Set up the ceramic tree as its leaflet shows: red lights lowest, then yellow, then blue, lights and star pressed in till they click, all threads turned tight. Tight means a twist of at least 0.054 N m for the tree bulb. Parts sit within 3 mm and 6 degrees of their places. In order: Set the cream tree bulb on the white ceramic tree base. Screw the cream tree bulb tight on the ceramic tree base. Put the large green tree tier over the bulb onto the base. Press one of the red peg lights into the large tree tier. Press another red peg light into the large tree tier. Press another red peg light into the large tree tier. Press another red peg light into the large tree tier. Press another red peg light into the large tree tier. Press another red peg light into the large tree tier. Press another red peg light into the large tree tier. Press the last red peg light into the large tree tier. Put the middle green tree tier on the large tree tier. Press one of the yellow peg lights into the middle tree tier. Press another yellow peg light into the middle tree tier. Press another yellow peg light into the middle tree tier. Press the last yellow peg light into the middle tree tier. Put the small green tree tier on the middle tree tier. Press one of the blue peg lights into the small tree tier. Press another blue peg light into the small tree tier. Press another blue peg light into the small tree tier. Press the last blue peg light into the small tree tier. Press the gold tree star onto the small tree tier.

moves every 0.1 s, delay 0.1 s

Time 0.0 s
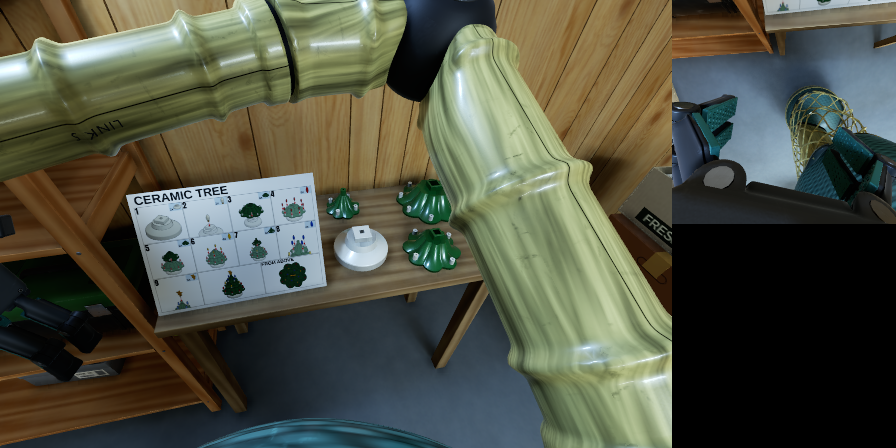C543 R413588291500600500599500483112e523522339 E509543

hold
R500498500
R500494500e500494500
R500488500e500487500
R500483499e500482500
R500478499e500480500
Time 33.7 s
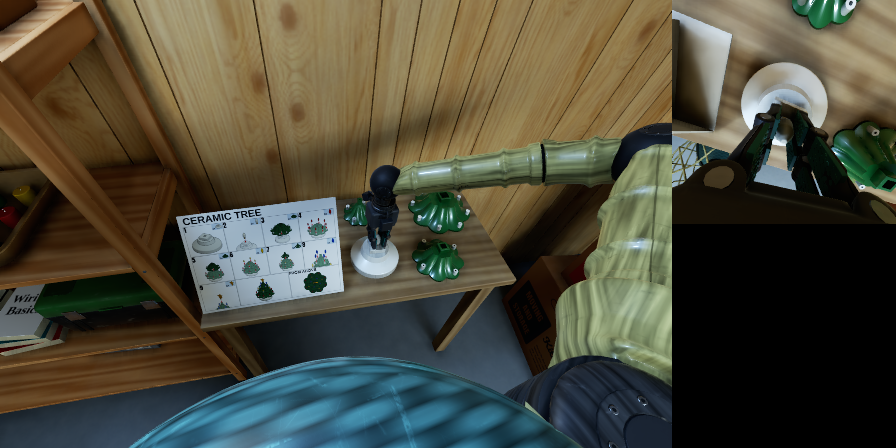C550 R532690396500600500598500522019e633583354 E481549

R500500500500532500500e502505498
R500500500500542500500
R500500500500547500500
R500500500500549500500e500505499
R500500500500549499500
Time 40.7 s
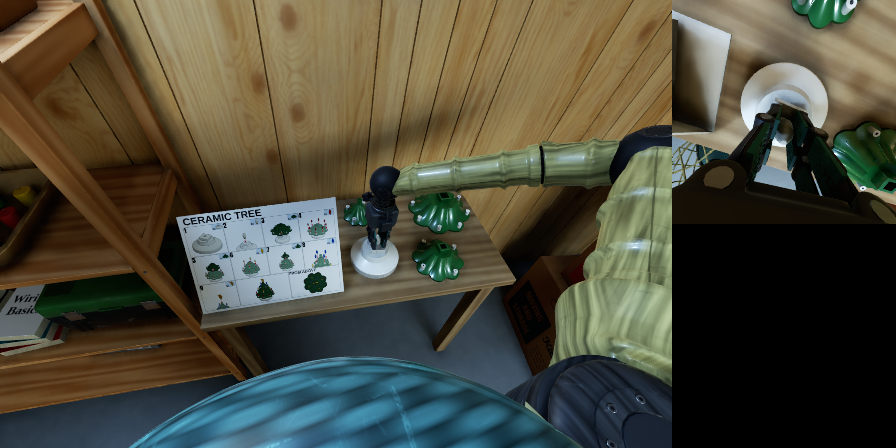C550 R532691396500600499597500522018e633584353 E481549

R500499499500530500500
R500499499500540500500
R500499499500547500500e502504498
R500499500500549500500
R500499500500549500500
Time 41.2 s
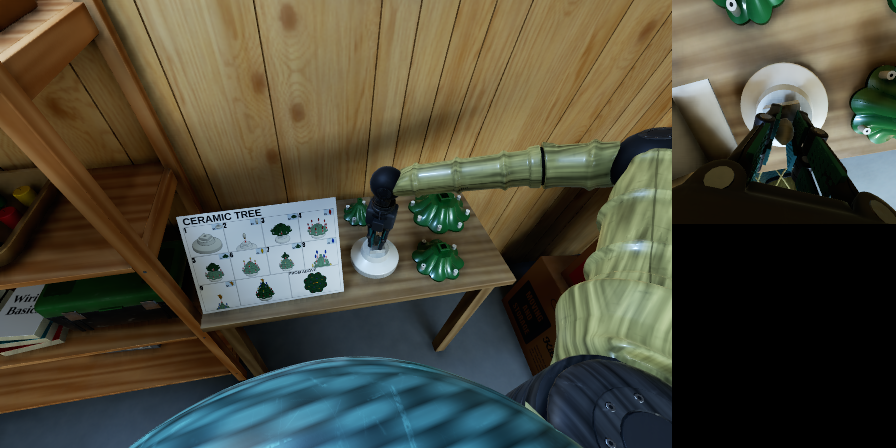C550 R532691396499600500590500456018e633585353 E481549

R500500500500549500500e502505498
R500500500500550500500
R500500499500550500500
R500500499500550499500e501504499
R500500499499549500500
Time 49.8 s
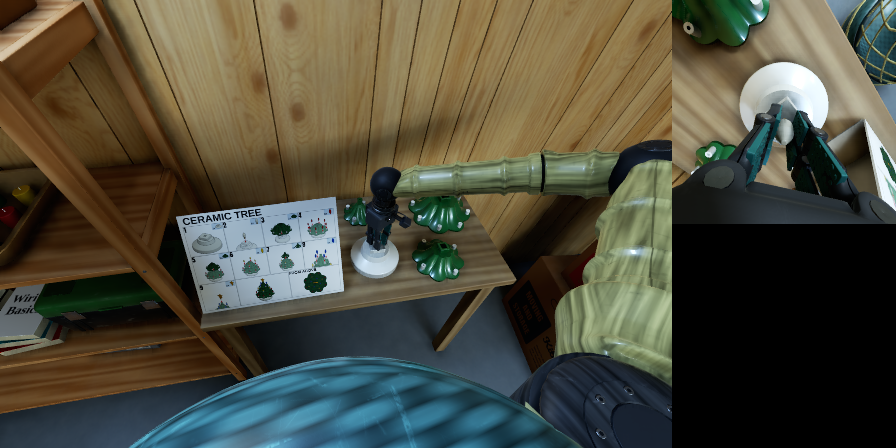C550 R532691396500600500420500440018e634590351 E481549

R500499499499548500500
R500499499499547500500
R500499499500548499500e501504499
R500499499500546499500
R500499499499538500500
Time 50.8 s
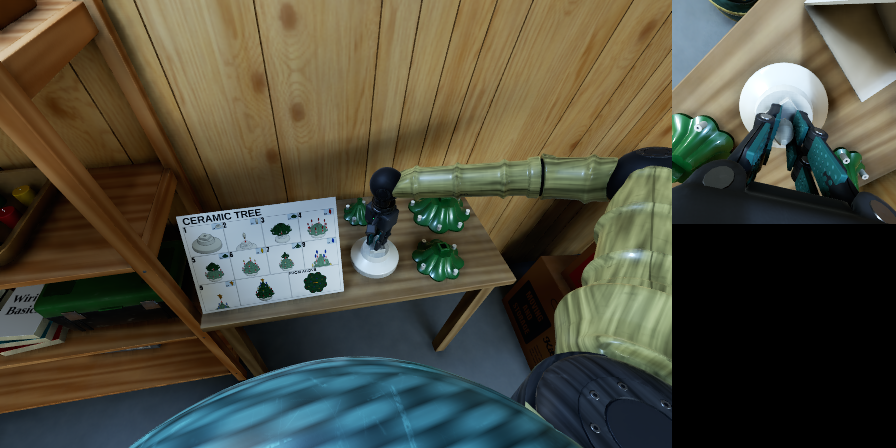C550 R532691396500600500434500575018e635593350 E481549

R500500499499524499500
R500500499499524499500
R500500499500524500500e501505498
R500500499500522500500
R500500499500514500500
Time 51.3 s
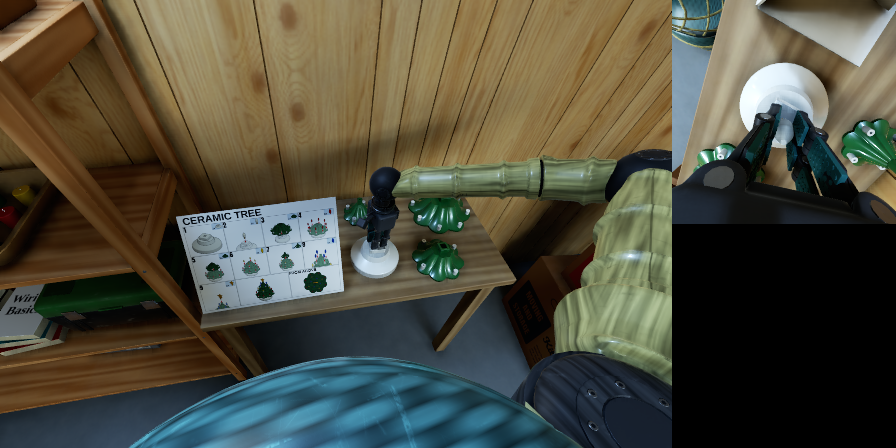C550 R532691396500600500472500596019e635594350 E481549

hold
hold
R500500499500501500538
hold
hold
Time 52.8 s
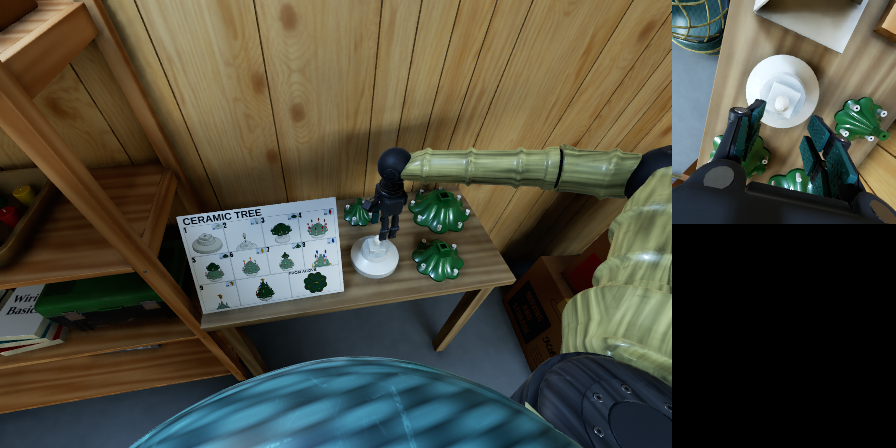C549 R537679400500600500472500596056e639589347 E481549

R524500521500482500500e508501492
R524500521500482500500
R525501520500482500500
R525500521501482500500
R525500521501482500500
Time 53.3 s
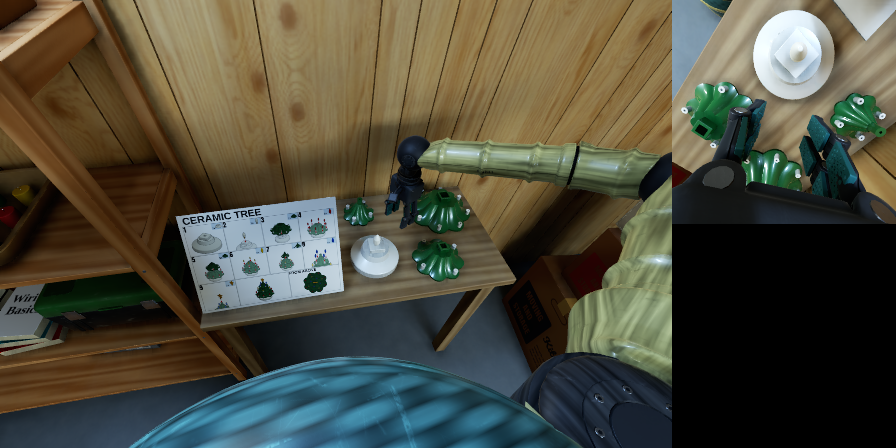C550 R551679411500600499441501581056e643588343 E481549

R525500521501482500500
R525501520500482500500
R525500520500482499500
R524500521501482499500
R524500521501482500500
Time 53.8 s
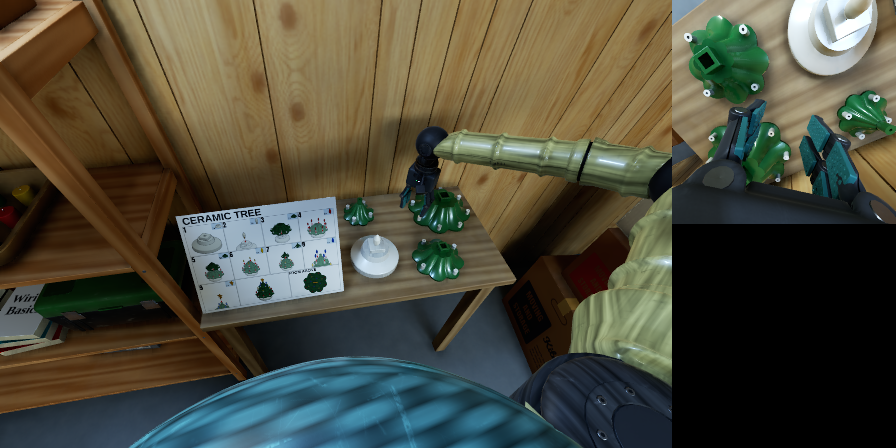C550 R565679423500600500417500556056e645586341 E481549

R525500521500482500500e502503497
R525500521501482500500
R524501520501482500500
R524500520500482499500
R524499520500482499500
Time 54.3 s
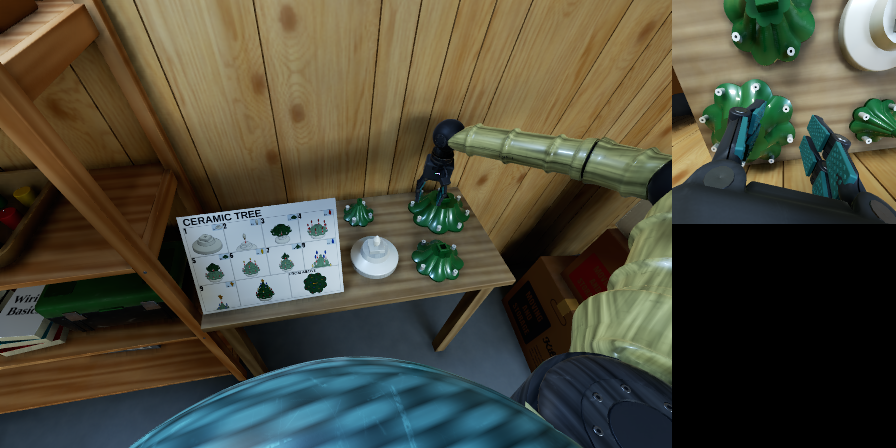C550 R579681435500600500403500524056e645588341 E481549

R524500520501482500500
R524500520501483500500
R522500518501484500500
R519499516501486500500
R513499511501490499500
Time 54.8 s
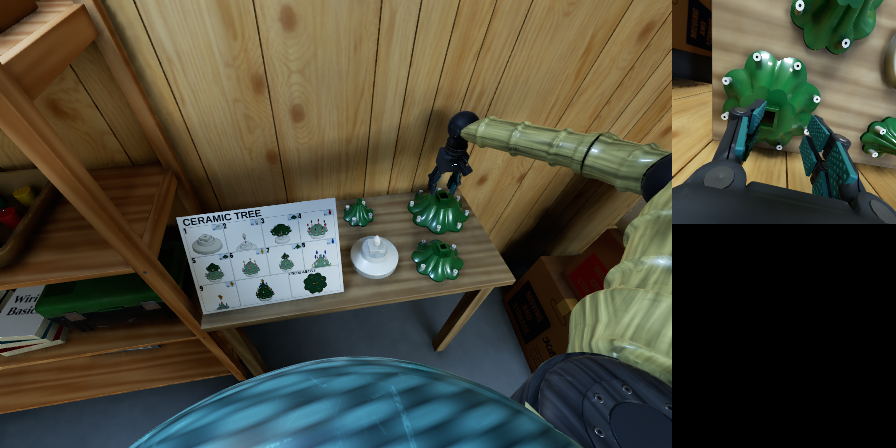C550 R592681445499600500400499492056e644588342 E481549

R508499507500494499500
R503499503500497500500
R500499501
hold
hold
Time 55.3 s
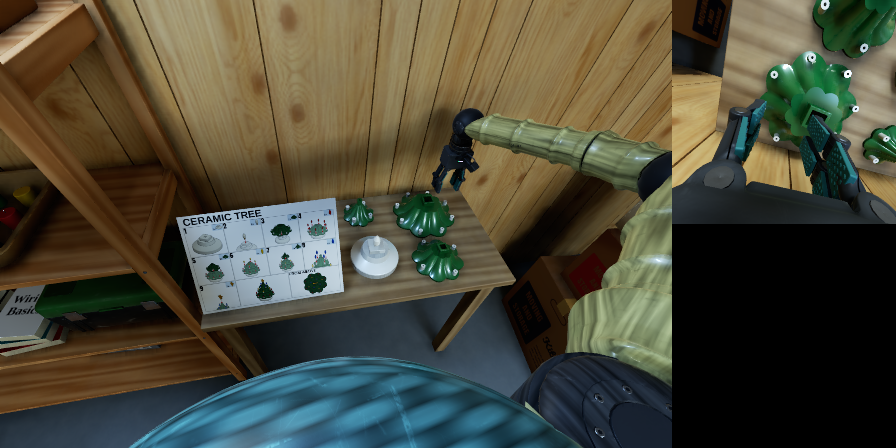C550 R596681448500600500401500483056e643588343 E481549

hold
R489499496500502499500
R478499493500503499500
R469499490500504500500e497503503
R467499489500505500500
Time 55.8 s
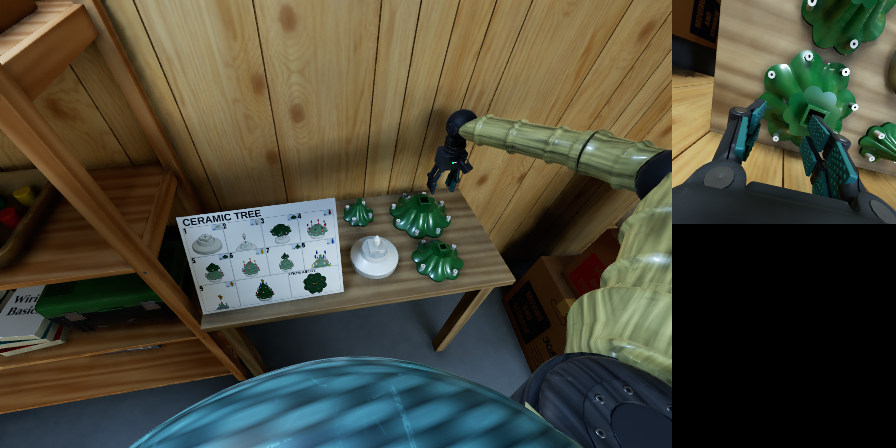C550 R589681446500600500401500487056e642587344 E481549

R473499491500504500500
R482498494500503500500
R491500496500502500500
hold
hold
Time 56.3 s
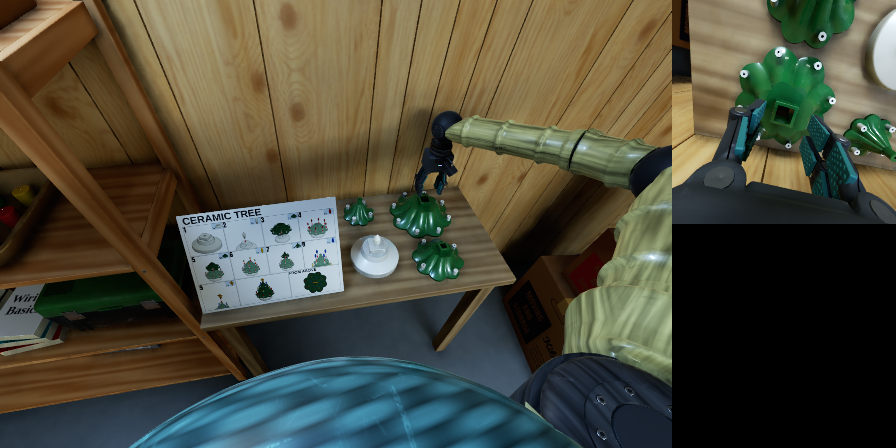C550 R579680443501600500400501493056e640587346 E481549

hold
hold
hold
R499509500
R499518500
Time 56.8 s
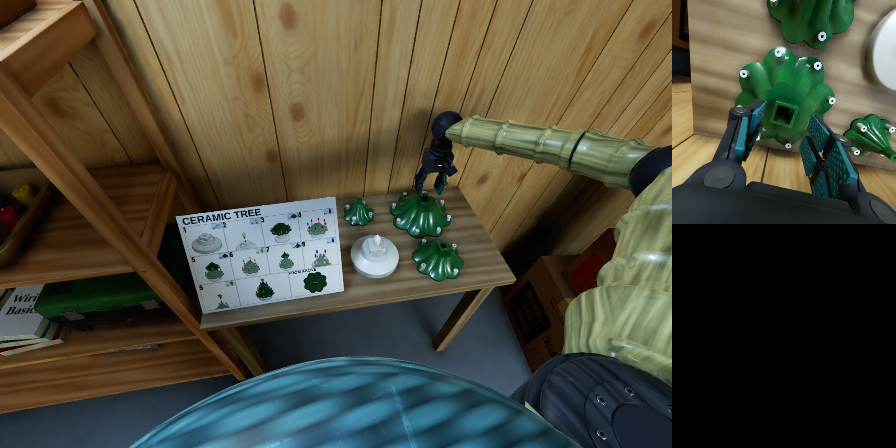C550 R579680443500600500400500493056e640587346 E481549

R499523500
R500523500
R500519500
R500514499
R499507499
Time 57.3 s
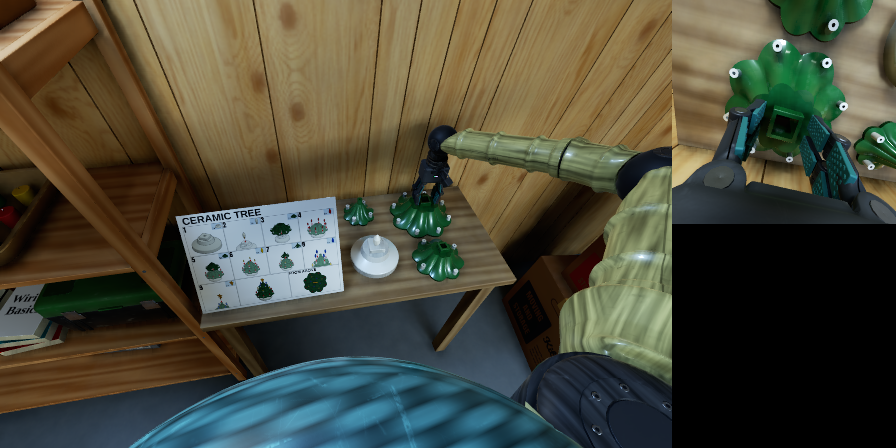C550 R579692443500600500400500492056e638590348 E481549

hold
hold
R499499499500500500460
R499499499500500500460
R500499500500500500460
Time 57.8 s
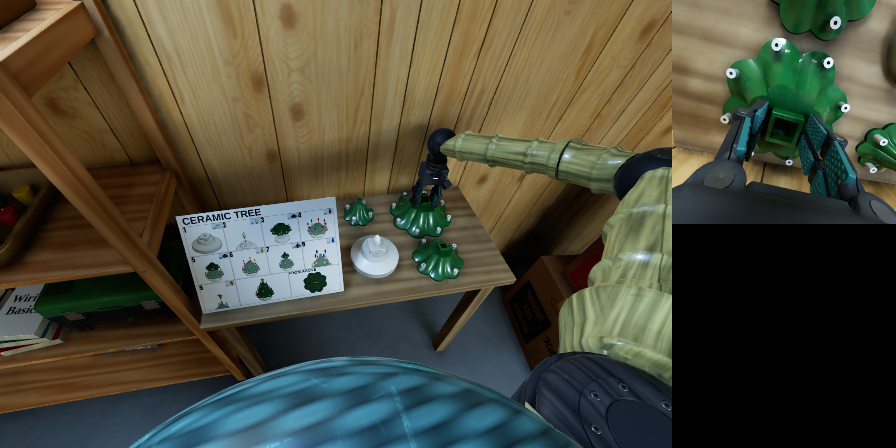C550 R579693443500600500400500492042e638591348 E481549

R499499500500500500490
R499499500500500500490
R499499500500500500490
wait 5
R499488499
R498476498e505495496
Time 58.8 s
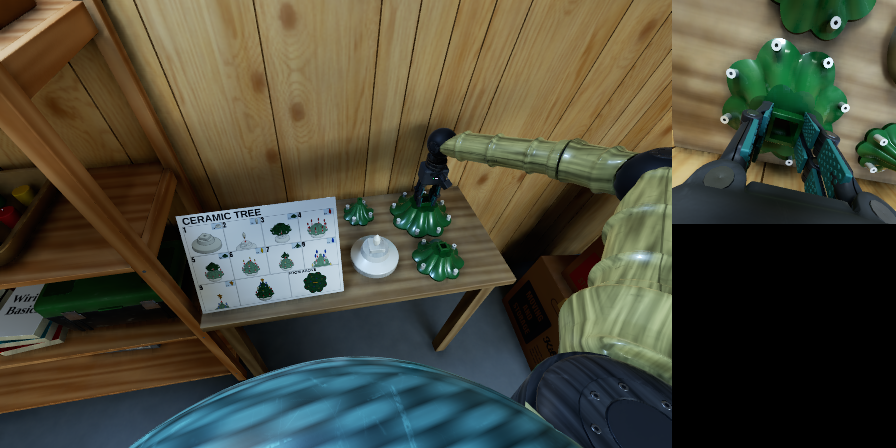C550 R579693443500600500400500492039e638591348 E481549

R489467490e509492492
R479465478e511490490
R472465472500499500500
R468467469
R467469468
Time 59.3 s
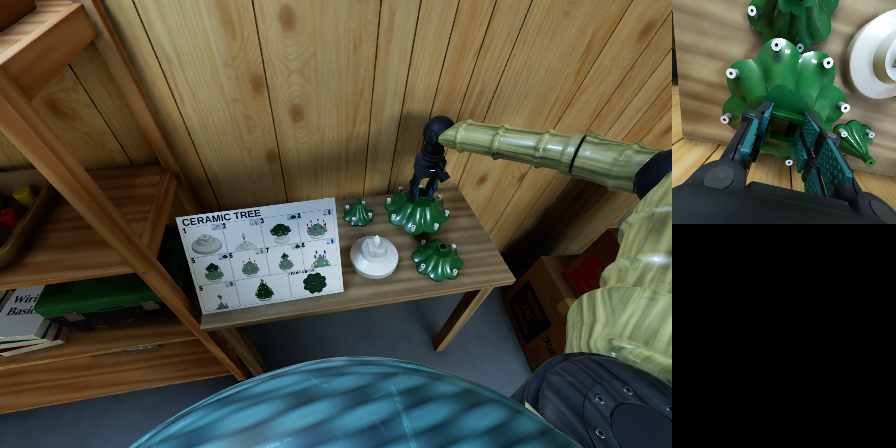C550 R570678434501600500400501492039e641587344 E481549

R467470467
R467471467500499500500
R467474466
R465480465e498498502
R463487463499499501500e496501504
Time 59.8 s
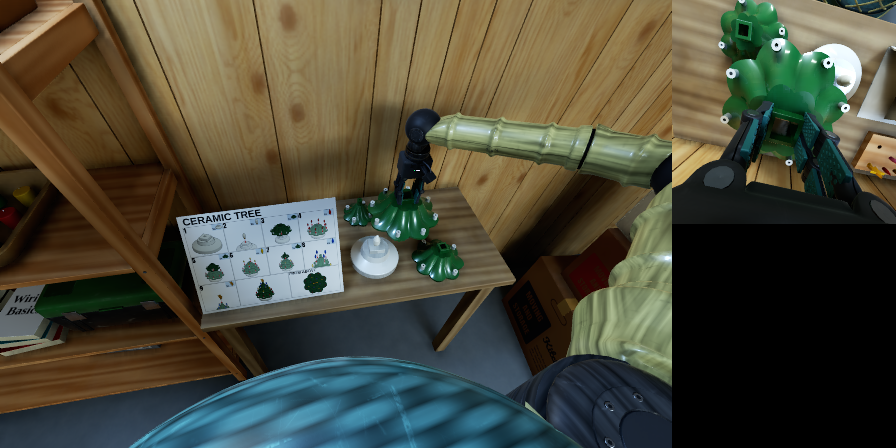C550 R552663416501600501400501491039e644582343 E481549

R462493462e493500507
R463498463500499500500e491502509
R469510469
R476520476
R487522487
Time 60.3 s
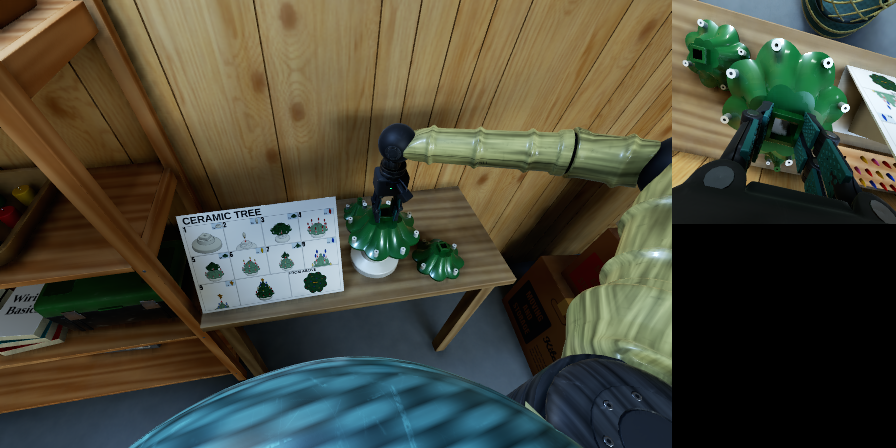C550 R534664398501600501401501490039e640583347 E481549

R495518495
R499509499
hold
hold
hold
R500498499
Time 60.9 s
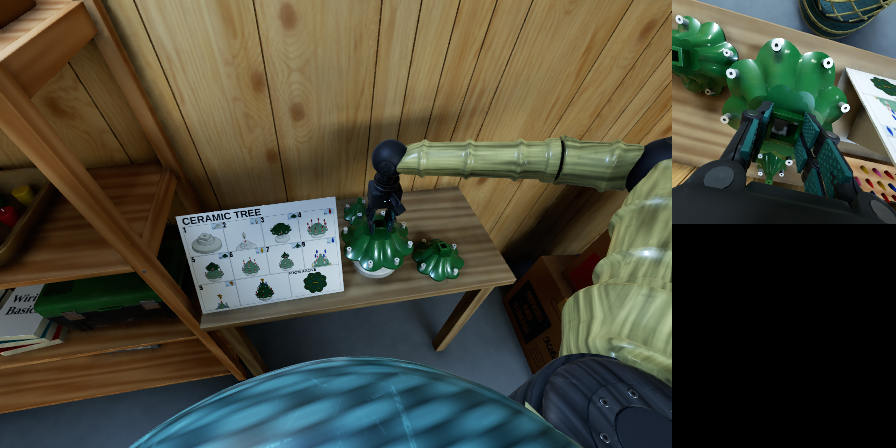C550 R532671396500600500401500490039e638586348 E481549

R500500499
R500502498
R500504499
R500504499
R499503499
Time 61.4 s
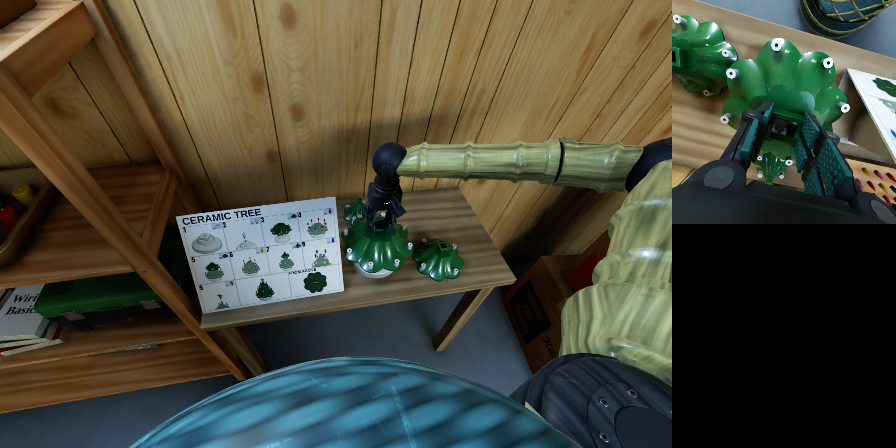C550 R532673396500600500401500490039e638586348 E481549

R499503500
R499503500
R499503499
R499503499
R500503500
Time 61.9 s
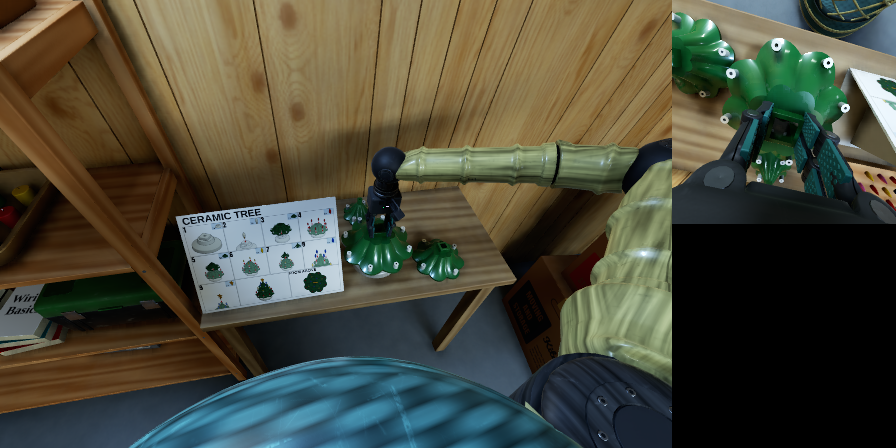C550 R532676396500600500401500490039e637587349 E481549

R500503500
R499503499
R499501499500500500500
hold
hold
R499500499
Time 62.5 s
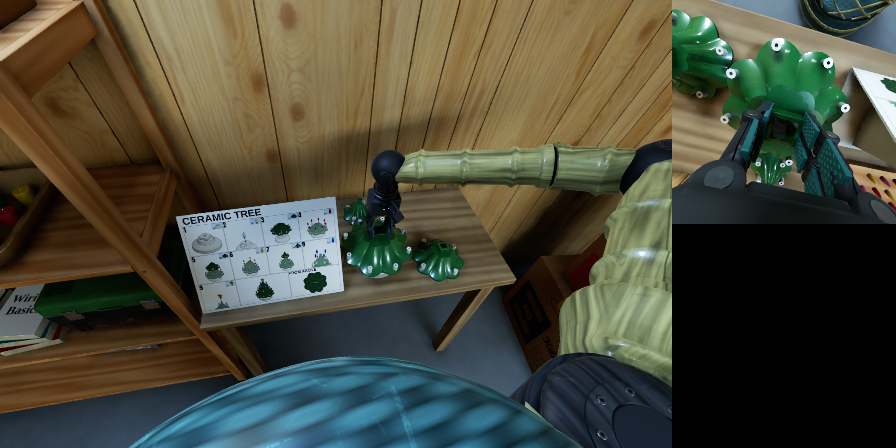C550 R532678396500600500401500490039e637588349 E481549

R499501499
R499502499
hold
hold
R500498500
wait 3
R499500499500500500517
hold
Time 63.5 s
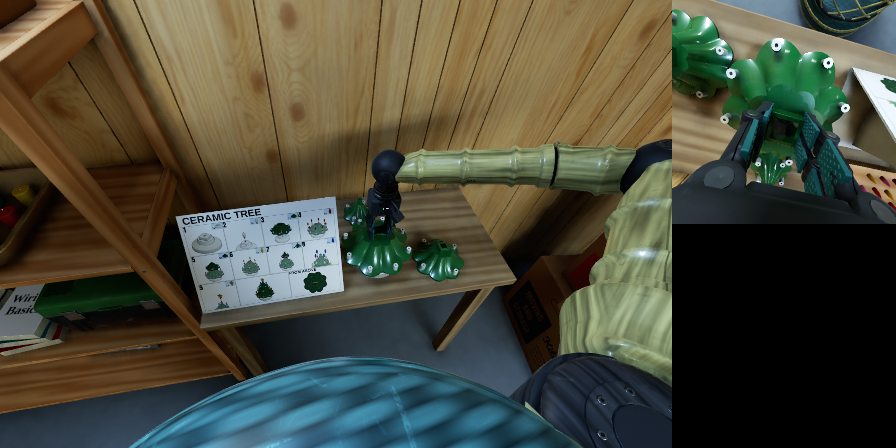C550 R532678396500600500401500490039e637588349 E481549

hold
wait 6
R500499500
hold
hold
R500500500500500500460
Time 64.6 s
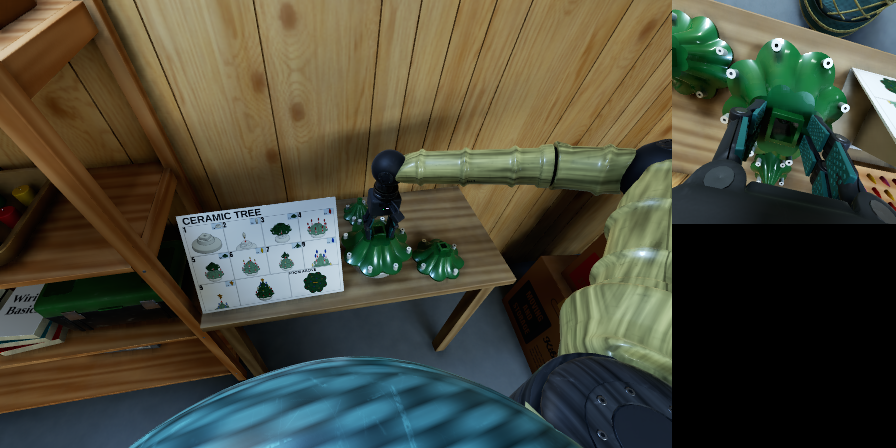C550 R532678396500600500401500490056e637587349 E481549

R500500500500500500460
R499500499500500500460
R500500499500500500490
R500500500500500500490
R500500500500500500490
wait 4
R501501500
R502503501
R504503502
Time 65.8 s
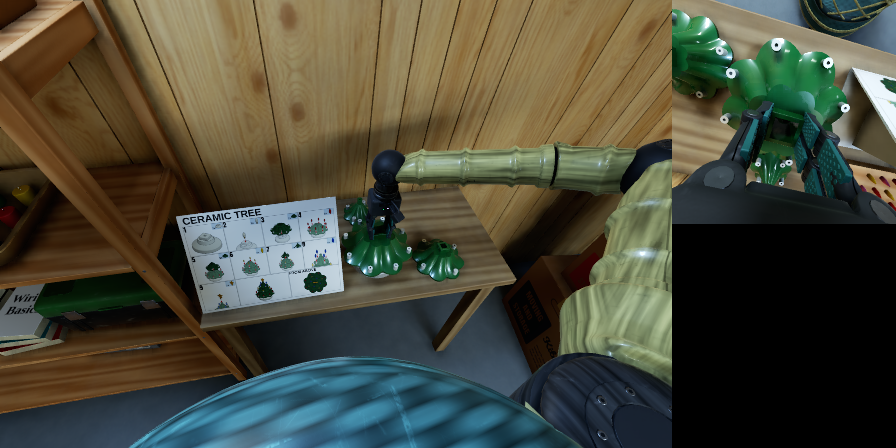C549 R532678396500600500401500490039e637587349 E481549

R506503504
R509503505
R512504507
R514504508
R515505510
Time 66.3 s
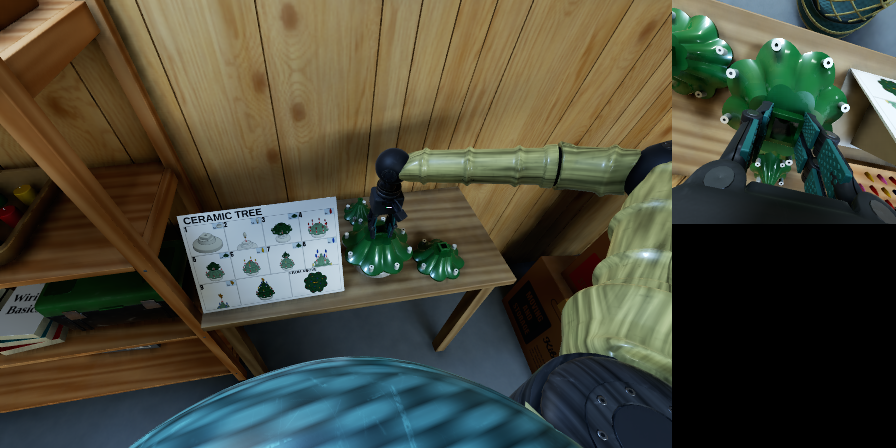C549 R534678397497600498401497489039e639587348 E481549

R515506509
R512504507
R511504507
R510504506
R509504505
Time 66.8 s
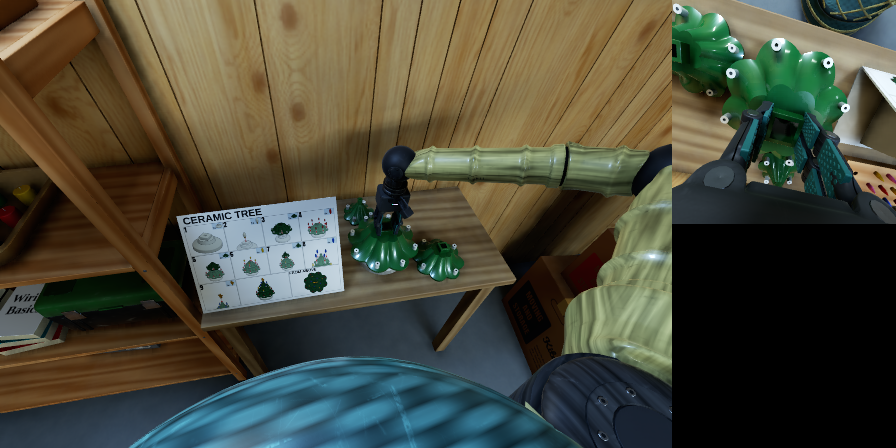C549 R538678400499600499401499489039e641587347 E481549

R509504505
hold
hold
hold
R504504502
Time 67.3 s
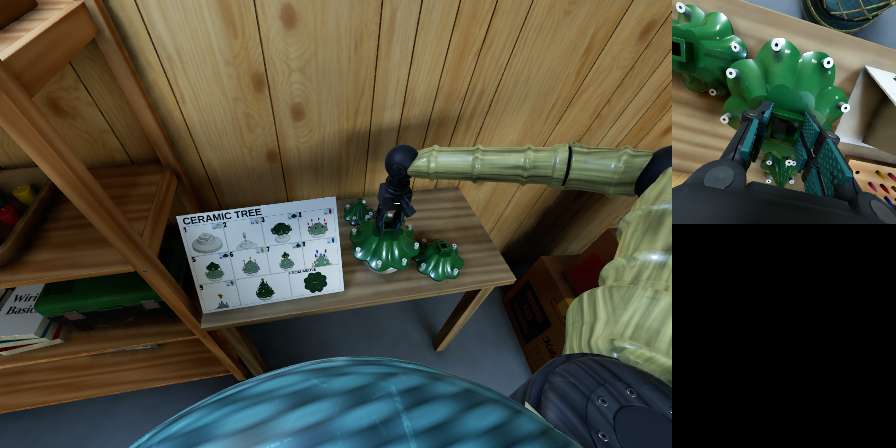C549 R539678401498600499401498489039e641586346 E481549

R502504501
R501504500
R500504499
hold
hold
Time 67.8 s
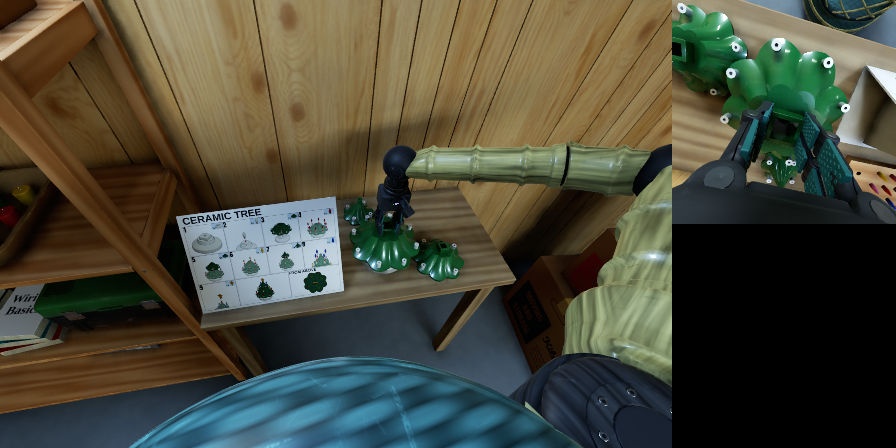C549 R539678400500600500401500489039e641586346 E481549

R501503500
hold
R500500500
hold
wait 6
R499500500500500500517
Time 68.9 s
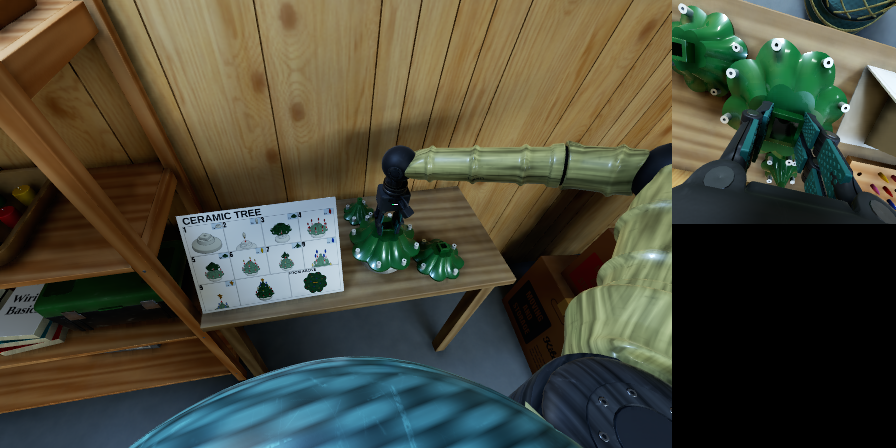C550 R539678400500600500401500489039e640586346 E481549

hold
hold
R500499499
hold
hold
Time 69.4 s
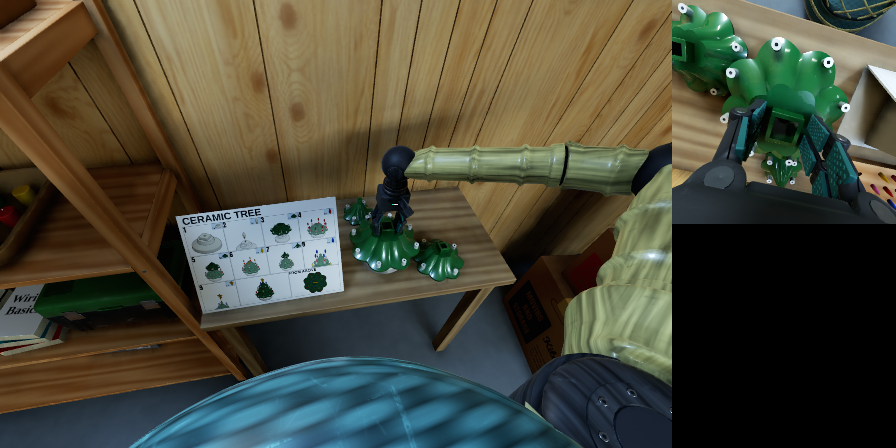C550 R539679400500600500401500489056e640586346 E481549

R499498500
R499491500
R497483501500500500468
R486482509500501500500
R472486518
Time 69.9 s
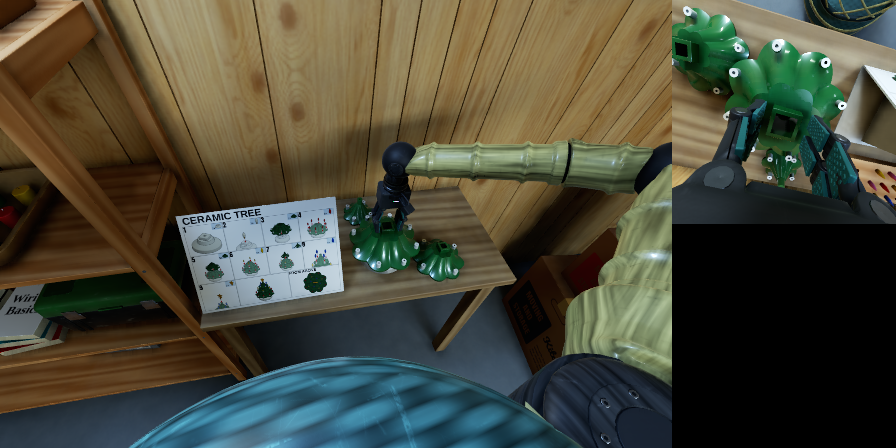C550 R538675400500600500401500489056e640585346 E481549

R461497524499501500500
R457507526e461506531
R457511525e458510530
R456513522501501500500e457509528
R454513519e458508525
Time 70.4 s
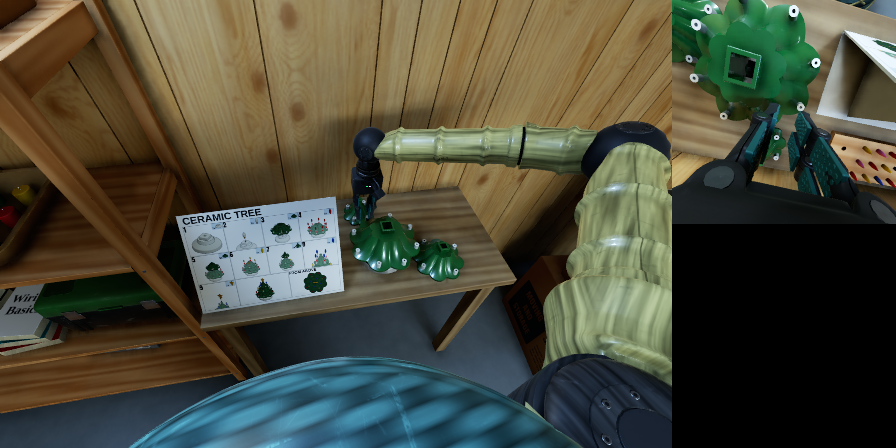C550 R519674413500600499400500491024e622586361 E481549

R453514515501500500500e456511523
R451514511501499500500
R451515508
R451515506501499500500
R451515504501498500500
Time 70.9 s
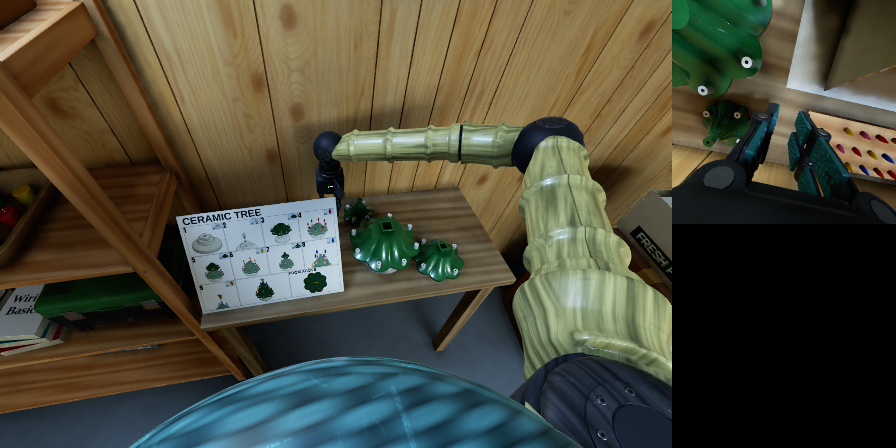C550 R493682421500600499400500491024e598592374 E481549

R450514504501498501500e455514512
R450514504501498501500e454515510
R451515504e454513508
R451515504501498500500e453512506
R455514503501498500500
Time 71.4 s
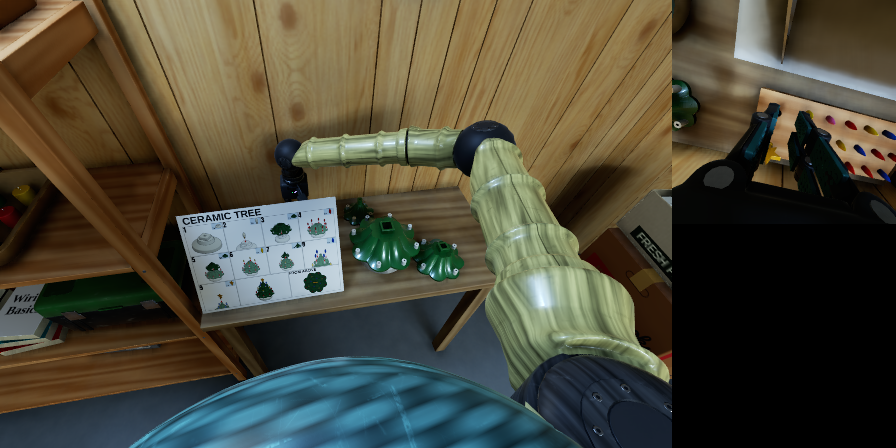C550 R466690424500600499401500488024e572598381 E481549

R461511502501498501500
R471508502
R481506502501499500500
R490503501
hold
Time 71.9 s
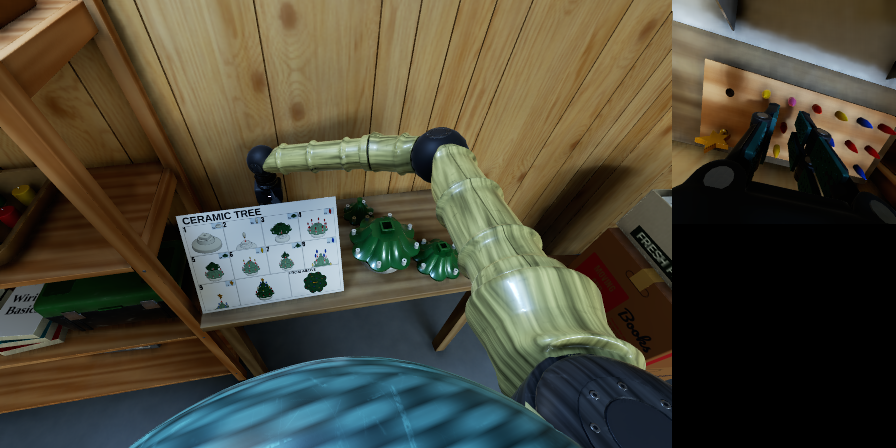C550 R447696426500600500401500485024e553602382 E481549

hold
hold
hold
hold
R500510500
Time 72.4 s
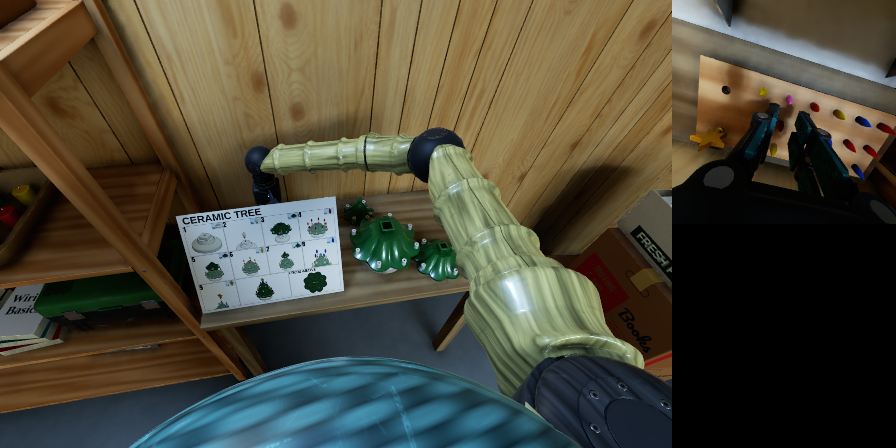C550 R446696426500600500401500485024e552602382 E481549

R500519501
R500521501
R500515501500500501500
R500508500
R500502500500500500500
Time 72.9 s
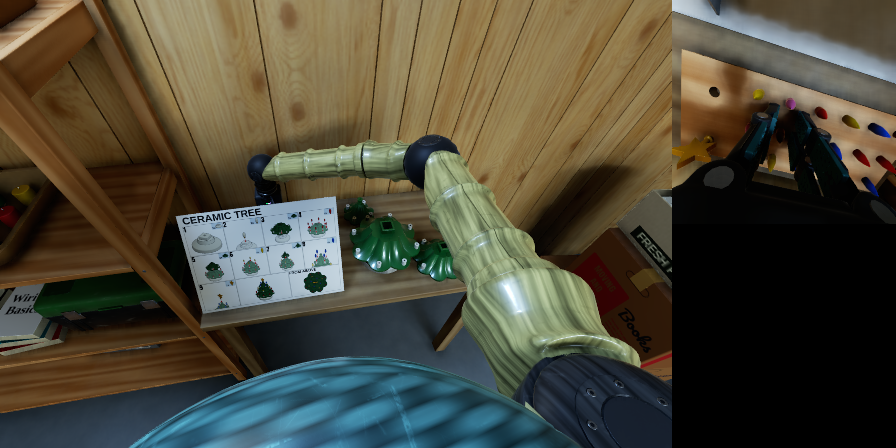C550 R446704426500600500401500484024e550606381 E481549

hold
R500500500500500500476
hold
hold
hold
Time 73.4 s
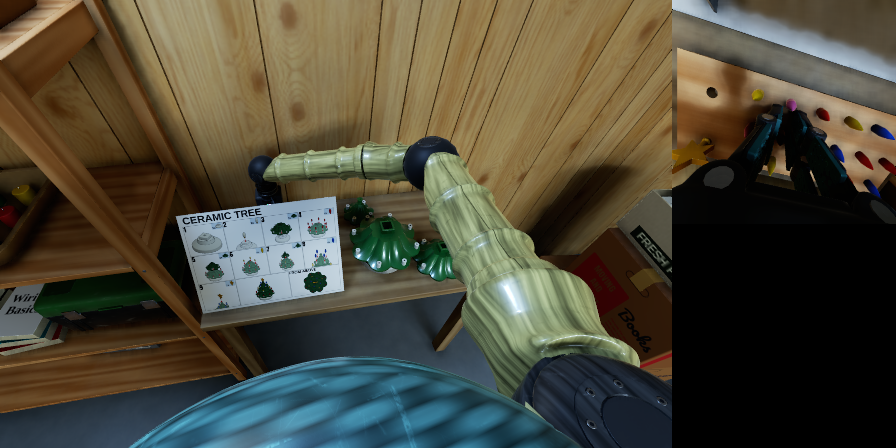C550 R446704426500600500401500484011e550607381 E481549

hold
hold
R500489499
R501477499
R507469500500498500500e514487502
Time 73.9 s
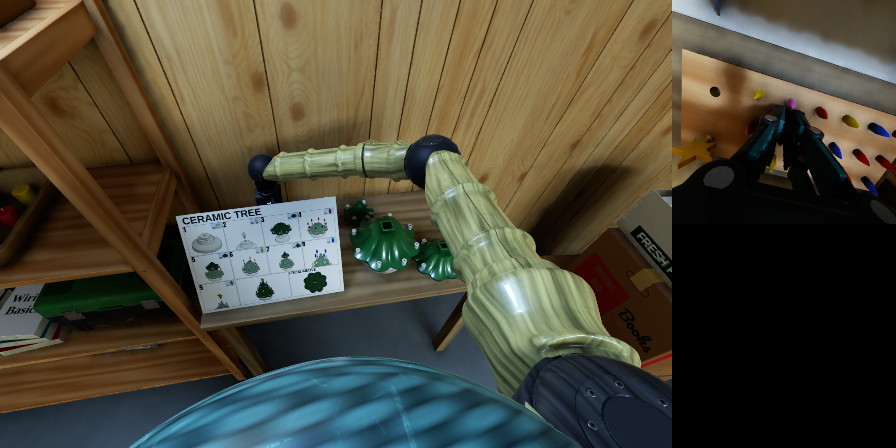C550 R446701426500600500401500484010e551606381 E481549

R515468499500495500500
R530476499499491500500
R544485499499486500500
R550491499499484500500
R551492498499484499500
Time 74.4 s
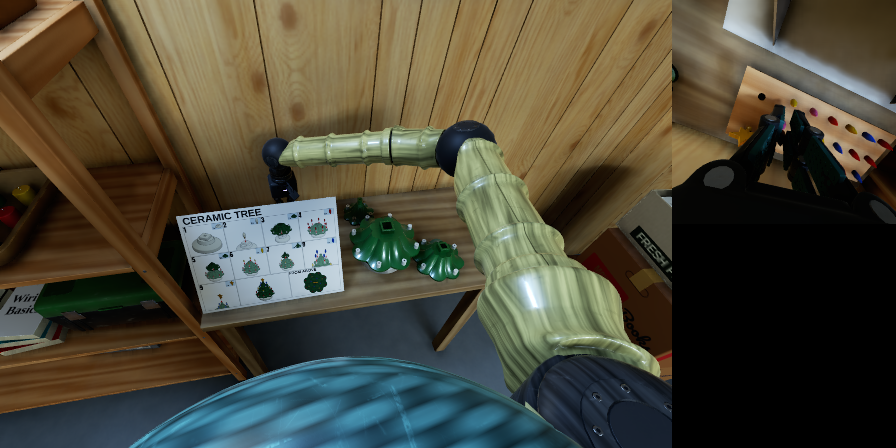C550 R462689426499600500405499468010e566598382 E481549

R551492498500485499500
R551491498500485499500e547492489
R551491498499484500500e546494487
R551492499499484500500e543493486
R551492499499484499500e543491484
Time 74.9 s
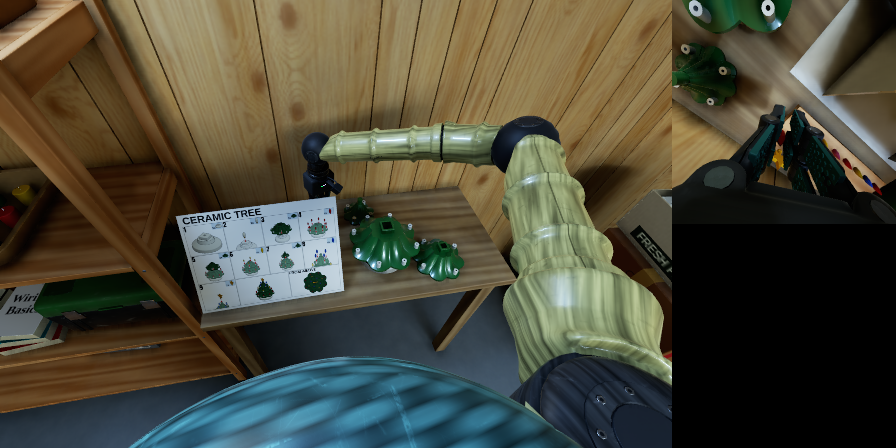C550 R490684425499600500419499442010e591593376 E481549

R550491498500484499500e541492483
R550490498500484500500
R550491499499485500500
R550493499499485499500
R550494498500485499500
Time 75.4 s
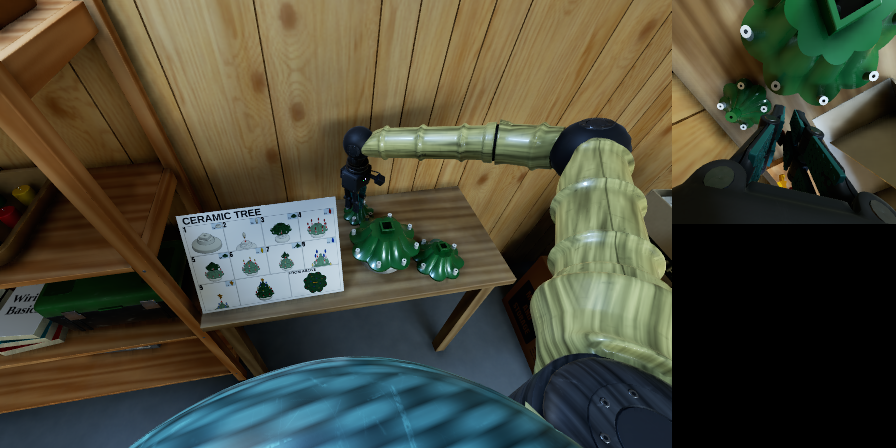C549 R517679424499600500440499420010e614588366 E481549

R551494499500484500500e537496475
R550495498500484500500e534498475
R545497498500486499500e528497478
R538498499500488499500e524497480
R528498500500491500500
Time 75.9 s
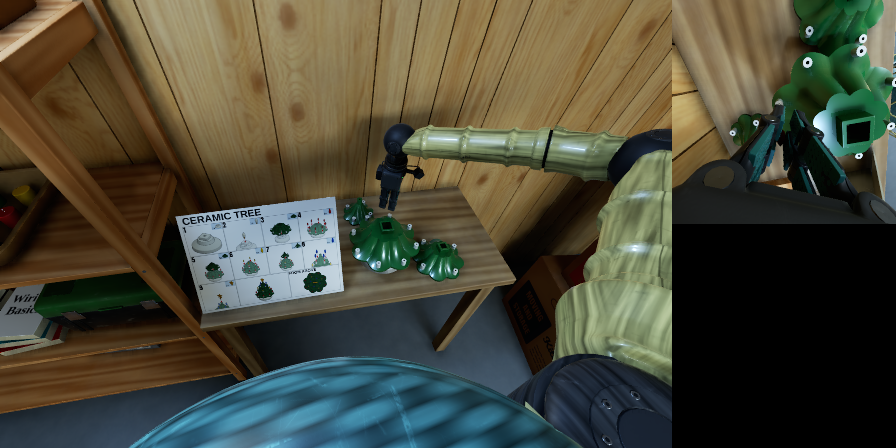C550 R544677423500600500465500406010e633585353 E481549

R519498499500494500500
R509499499
R502500500
hold
hold
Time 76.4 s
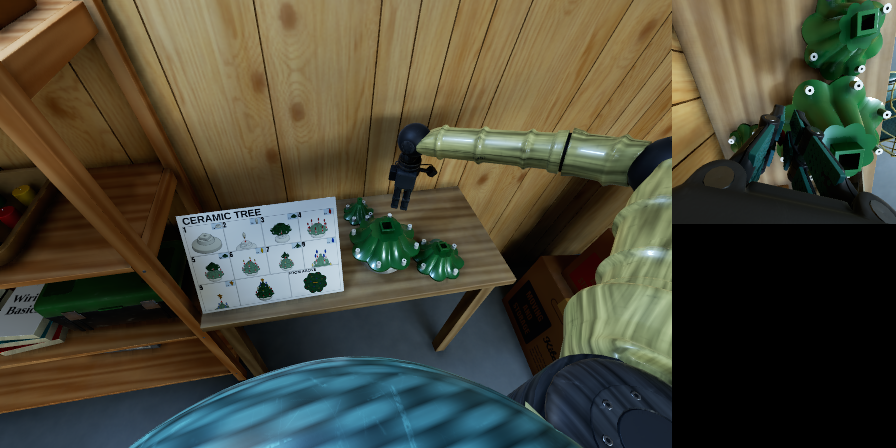C550 R551677422500600500472500404010e639584348 E481549

R497503500
R495508501
R495512501
R496513501
R498513500
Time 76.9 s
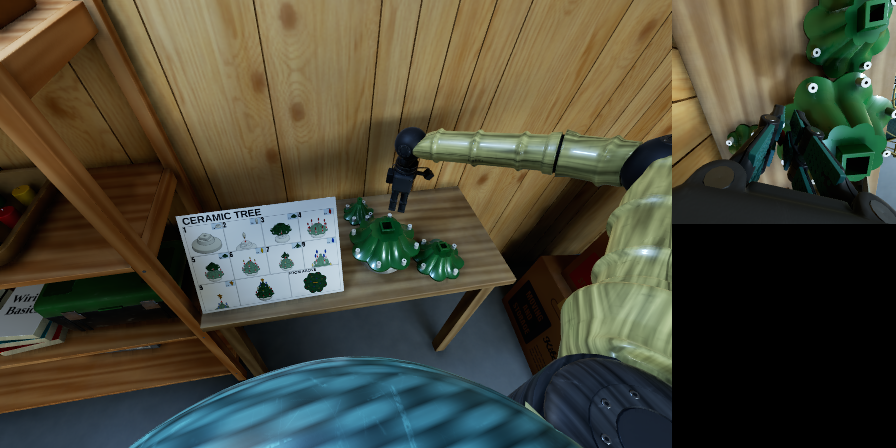C550 R550681423500600500472500404011e637585349 E481549

R499512500
R499510499
R499507499
R500505501498500500500
R500504502496500501500
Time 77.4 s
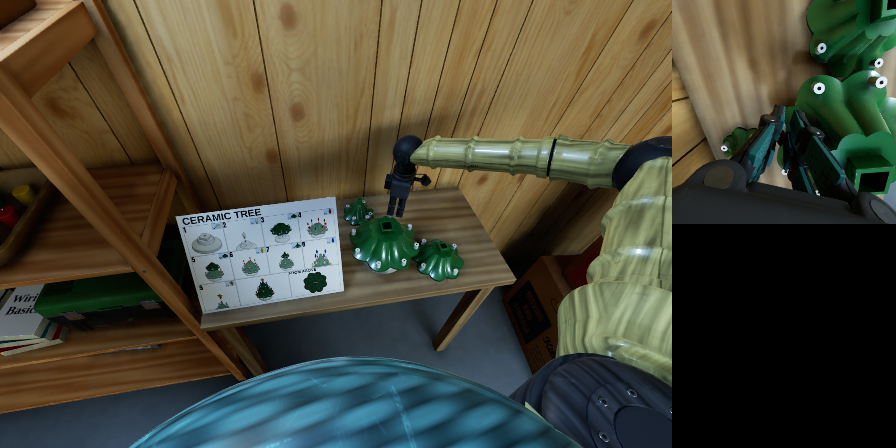C550 R549686423500600500472499404010e636587351 E481549

R500505502495500501500
R500505502495500501500
R501505502495500501500
R500506502496500501500
R500508501
